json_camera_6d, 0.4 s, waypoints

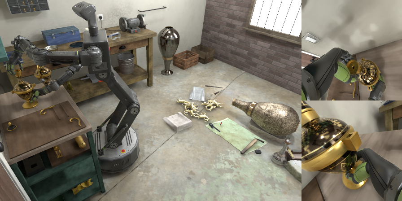R -962 -2 1643, -49 80 -34, -83 -32 45, 34, tips 15 20 124, 24 68 125, 7 69 125, -10 43 56, -22 42 51. L -965 -209 1493, 1 82 57, 57 -48 67, 51, tips 15 -12 124, 21 -78 126, 4 -78 126, -12 -76 122, -27 -75 109. Base. Camera 1785, 0 -82 -58
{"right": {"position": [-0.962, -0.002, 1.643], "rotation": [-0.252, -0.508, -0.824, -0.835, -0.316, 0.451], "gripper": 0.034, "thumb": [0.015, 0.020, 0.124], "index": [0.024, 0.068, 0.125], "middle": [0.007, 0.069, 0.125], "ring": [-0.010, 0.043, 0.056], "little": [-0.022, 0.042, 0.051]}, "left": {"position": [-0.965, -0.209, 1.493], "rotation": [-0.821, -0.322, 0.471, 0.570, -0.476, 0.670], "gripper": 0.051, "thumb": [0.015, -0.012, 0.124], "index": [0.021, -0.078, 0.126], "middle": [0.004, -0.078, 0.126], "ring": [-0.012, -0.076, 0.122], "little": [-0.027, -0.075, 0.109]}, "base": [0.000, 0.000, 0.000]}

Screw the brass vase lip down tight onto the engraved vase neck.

{"right": {"position": [-0.962, 0.002, 1.648], "rotation": [-0.263, -0.490, -0.831, -0.836, -0.315, 0.450], "gripper": 0.019, "thumb": [0.019, 0.063, 0.106], "index": [0.020, 0.045, 0.116], "middle": [0.006, 0.049, 0.116], "ring": [-0.010, 0.043, 0.056], "little": [-0.021, 0.042, 0.051]}, "left": {"position": [-0.963, -0.210, 1.495], "rotation": [-0.257, -0.558, 0.789, 0.966, -0.156, 0.204], "gripper": 0.032, "thumb": [0.017, -0.043, 0.118], "index": [0.020, -0.063, 0.122], "middle": [0.005, -0.070, 0.123], "ring": [-0.012, -0.072, 0.122], "little": [-0.027, -0.074, 0.109]}, "base": [0.000, 0.000, 0.001]}
